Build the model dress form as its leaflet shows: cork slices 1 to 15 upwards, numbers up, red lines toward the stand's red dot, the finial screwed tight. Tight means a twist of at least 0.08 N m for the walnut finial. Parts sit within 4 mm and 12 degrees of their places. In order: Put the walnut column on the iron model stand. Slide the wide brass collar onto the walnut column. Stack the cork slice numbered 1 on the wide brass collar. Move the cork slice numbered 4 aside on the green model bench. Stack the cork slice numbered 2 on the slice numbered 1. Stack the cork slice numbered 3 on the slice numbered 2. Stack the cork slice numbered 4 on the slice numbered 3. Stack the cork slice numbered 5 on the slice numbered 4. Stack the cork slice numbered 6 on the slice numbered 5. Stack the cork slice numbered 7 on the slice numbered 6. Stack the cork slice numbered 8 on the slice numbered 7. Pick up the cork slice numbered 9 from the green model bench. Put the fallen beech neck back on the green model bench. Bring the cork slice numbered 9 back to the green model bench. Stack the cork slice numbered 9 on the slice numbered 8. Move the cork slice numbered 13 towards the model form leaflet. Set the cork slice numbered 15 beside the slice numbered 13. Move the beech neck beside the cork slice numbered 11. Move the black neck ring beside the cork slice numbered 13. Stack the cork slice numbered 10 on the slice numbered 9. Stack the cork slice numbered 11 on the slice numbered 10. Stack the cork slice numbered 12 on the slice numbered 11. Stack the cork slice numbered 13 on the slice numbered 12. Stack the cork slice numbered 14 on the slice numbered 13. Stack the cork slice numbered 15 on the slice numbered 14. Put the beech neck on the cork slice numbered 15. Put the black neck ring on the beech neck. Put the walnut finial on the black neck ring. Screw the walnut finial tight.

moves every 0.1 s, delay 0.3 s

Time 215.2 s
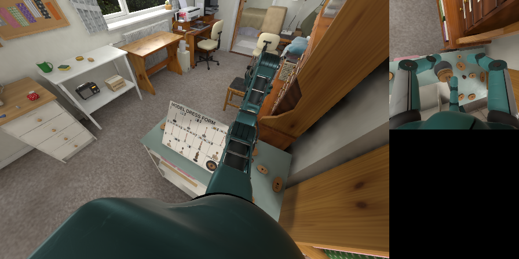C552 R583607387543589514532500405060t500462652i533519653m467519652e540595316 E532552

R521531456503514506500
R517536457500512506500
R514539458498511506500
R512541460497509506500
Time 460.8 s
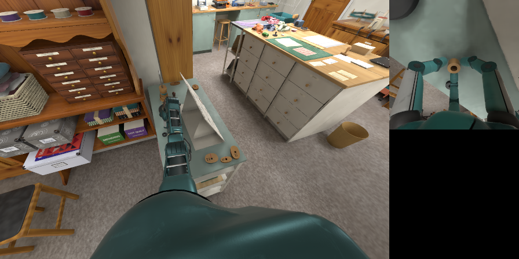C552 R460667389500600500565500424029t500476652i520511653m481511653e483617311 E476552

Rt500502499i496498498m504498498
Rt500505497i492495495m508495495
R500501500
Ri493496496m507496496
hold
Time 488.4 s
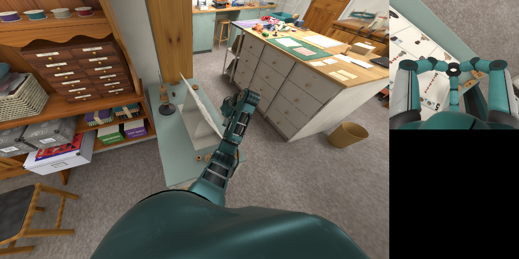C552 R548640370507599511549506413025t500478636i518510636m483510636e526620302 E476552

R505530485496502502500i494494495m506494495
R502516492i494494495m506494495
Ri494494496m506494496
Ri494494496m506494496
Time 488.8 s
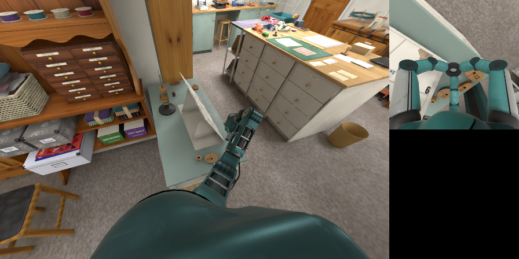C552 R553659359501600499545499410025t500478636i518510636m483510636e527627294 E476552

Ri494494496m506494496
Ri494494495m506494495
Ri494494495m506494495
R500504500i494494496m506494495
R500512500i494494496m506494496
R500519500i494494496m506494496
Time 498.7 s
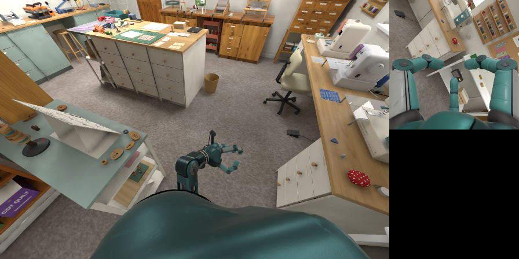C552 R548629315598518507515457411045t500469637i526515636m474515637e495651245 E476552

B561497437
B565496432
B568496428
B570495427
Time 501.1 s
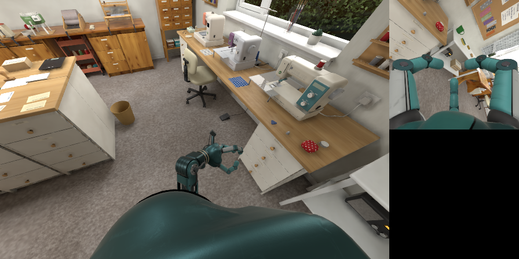C552 R548629315598518507515457411045t500469637i526515636m474515637e495651242 E476552

B535501543
B539501548
B543502552
B546502557
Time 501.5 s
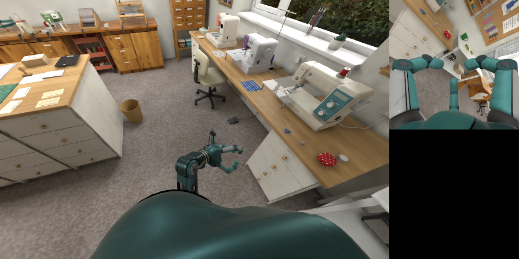C552 R548629315598518507515457411045t500469637i526515636m474515637e495651243 E476552

R499500500 B549503560
B553504563
B556504566
B559505567
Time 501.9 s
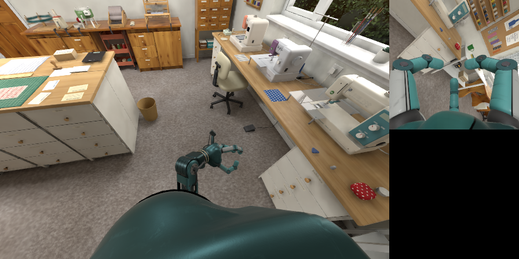C552 R548629315598518507515457411045t500469637i526515636m474515637e495651242 E476552

B562505569
B565505571
B567506573
B569506575
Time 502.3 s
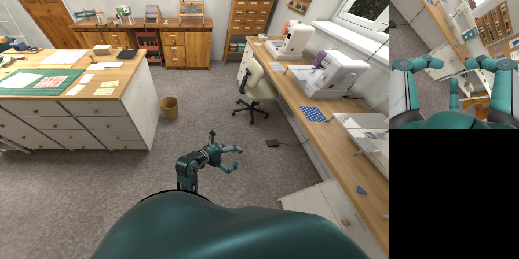C552 R548629315598518507515457411045t500469637i526515636m474515637e495651242 E476552

B571506575
B572506576
B573506578
B574506579
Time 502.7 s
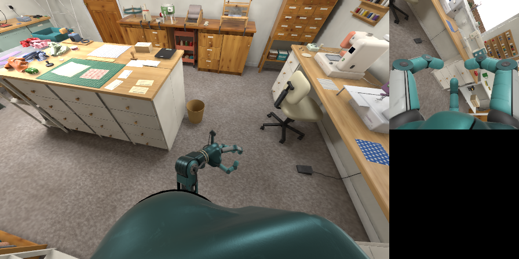C552 R548629315598518507515457411045t500469637i526515636m474515637e495651242 E476552

B576507581
R498500500 B576507581
B576507580
B577507580
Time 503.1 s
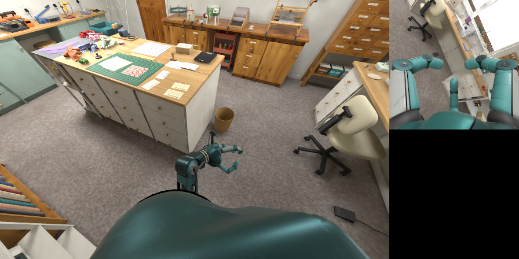C552 R548629315598518507515457411045t500469637i526515636m474515637e495651242 E476552

B577507580
B575506579
B575506579
B574506579
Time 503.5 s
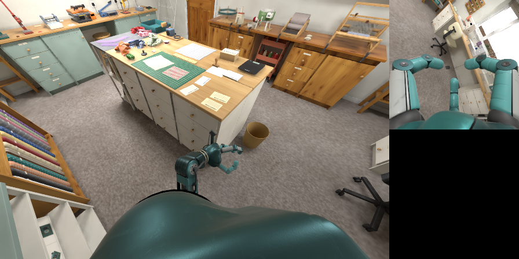C552 R547629315598518507515457411045t500469637i526515636m474515637e495651242 E476552

B573506578
B571506576
B569506573
B567506570
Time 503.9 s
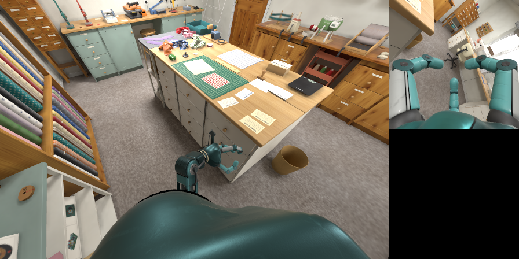C552 R547629315598518507515457411045t500469637i526515636m474515637e495651242 E476552

R500499499 B565505567
B563505563
B560504560
B558504557
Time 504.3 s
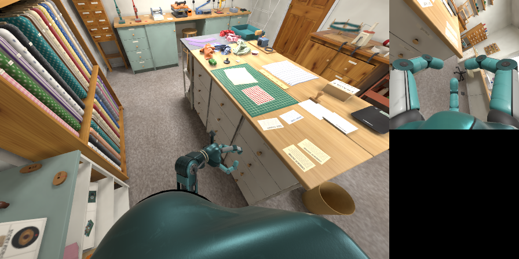C552 R547629315598518507515457411045t500469637i526515636m474515637e495651242 E476552

B555503554
B552503551
B548502547
B544502543
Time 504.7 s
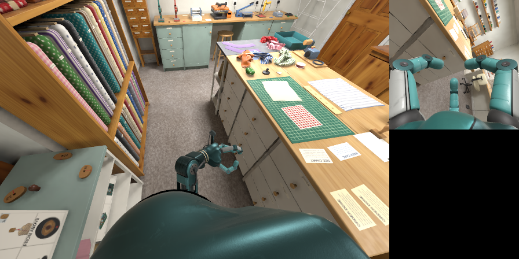C552 R548629315598518507515457411045t500469637i526515636m474515637e495651242 E476552

B541502540
B537501536
B533501531
R501500499 B529501527
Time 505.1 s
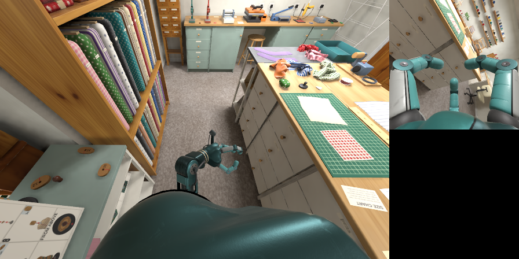C552 R548629315598518507514457411045t500469637i526515636m474515637e495651242 E476552

B525500523
B521500518
B517500515
B512500512
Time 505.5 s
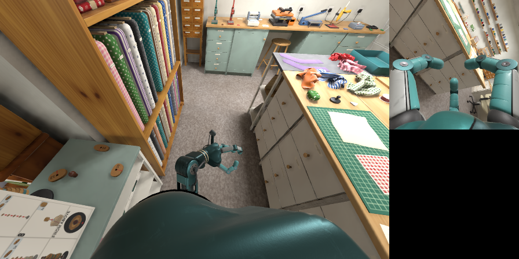C552 R548629315598518507514457411045t500469637i526515636m474515637e495651242 E476552

B508500508
hold
B501500508
B499500519
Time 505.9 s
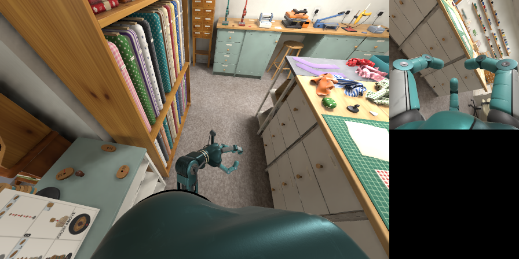C552 R548629315598518507514457411045t500469637i526515636m474515637e496651242 E476552

B499500534
B500500548
R499500500 B500500558
B500500566
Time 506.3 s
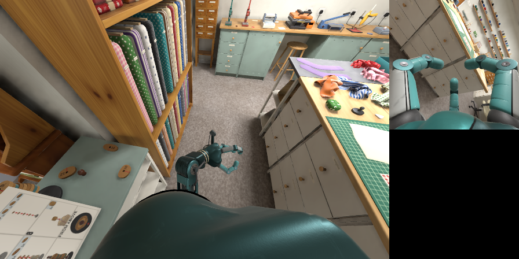C552 R548629315598518507515457411045t500469637i526515636m474515637e495651242 E476552

R499500500 B500500572
B500500576
B499500575
B499500572
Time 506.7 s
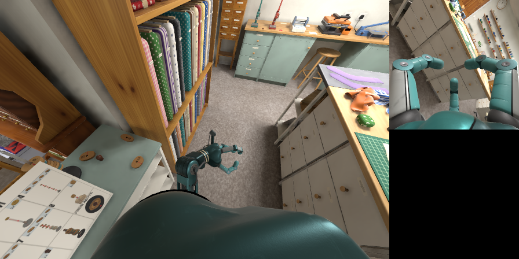C552 R548629315598518507515457411045t500469637i526515636m474515637e495651242 E476552

B500500567
B500500559
B499500547
R501500500 B499500535
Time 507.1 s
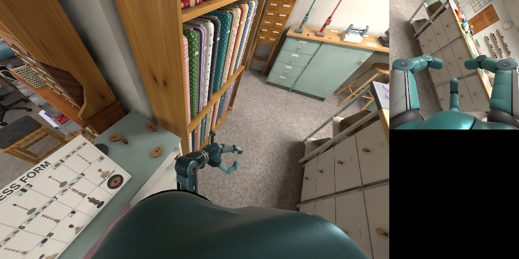C552 R548629315598518507515457411045t500469637i526515636m474515637e495651242 E476552

B500500521
hold
R501500500
hold
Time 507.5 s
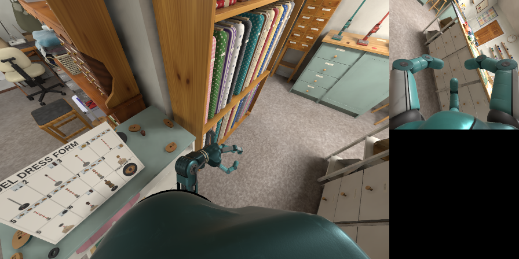C552 R548629315598518507515457411045t500469637i526515636m474515637e495651242 E476552

hold
hold
hold
hold
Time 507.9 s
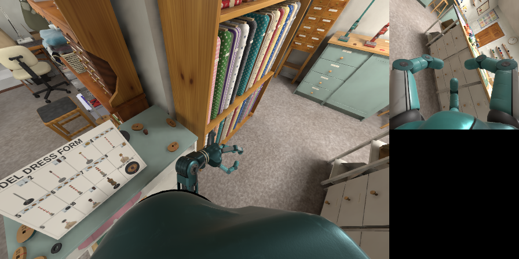C552 R548629315598518507515457411045t500469637i526515636m474515637e495651242 E476552

B502500505
B505500518
B510500534
B514501548
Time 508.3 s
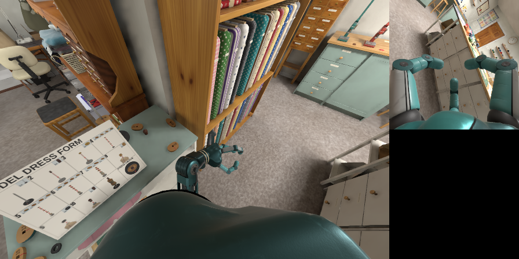C552 R548629315598518507515457411045t500469637i526515636m474515637e495651242 E476552

R498500502 B517501558
B519501565
R499500500 B521501569
B521501570
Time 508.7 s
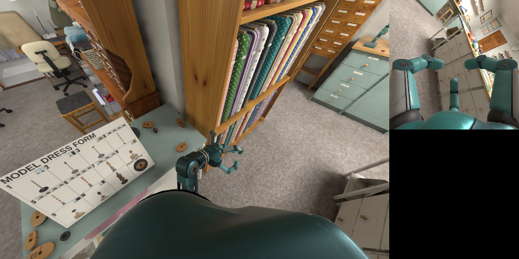C552 R548629315598518507515457411045t500469637i526515636m474515637e496651241 E476552

B519501566
B517501558
B514501547
B510500533
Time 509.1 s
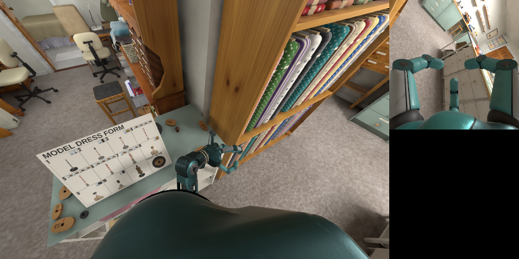C552 R548629315598518507515457411045t500469637i526515636m474515637e496651241 E476552

R501500499 B504500518
hold
hold
R501499499
